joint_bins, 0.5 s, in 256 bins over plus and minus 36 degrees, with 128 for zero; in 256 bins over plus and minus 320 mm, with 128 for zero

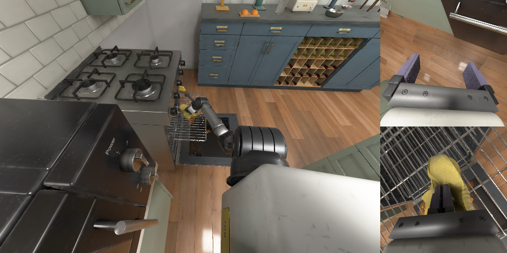R joints -6 27 55 77 46 -63 140, 308 -742 575, 61 -22 -76, -34 -94 0, 3. L joints -46 14 102 137 -116 98 -30, 5 617 868, 38 48 -79, 33 -87 -37, 94. Torso joints 246. Base. Head -80 54. Camera 172 -72 1306, 10 -57 -81, -99 -17 0

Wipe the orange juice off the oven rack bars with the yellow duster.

112 110 139 152 150 127 106 0 128 128 128 128 128 128 128 255 128 128 128 128 128 128
